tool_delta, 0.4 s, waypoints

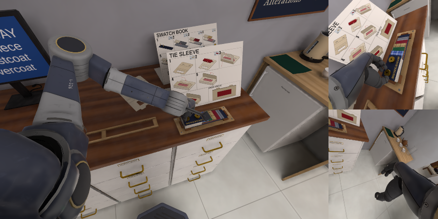R 500 363 -36, 0 100 0, 51 0 86, 63, tips 15 8 124, 24 85 125, 6 86 125, -10 40 66, -21 39 60. L 105 526 397, 3 100 4, -49 5 -87, 19, tips 15 -30 124, 24 -64 125, 6 -64 125, -10 -40 65, -21 -39 60. Base. Head 21 50. Camera 603, 0 77 64, 100 0 0

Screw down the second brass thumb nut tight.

R499502501500500500499t500500500i500500500m500500500r500500500l500500500 L503497501501495410491t500496500i500505500m500504500r500500501l500500500 B500500500 E500500
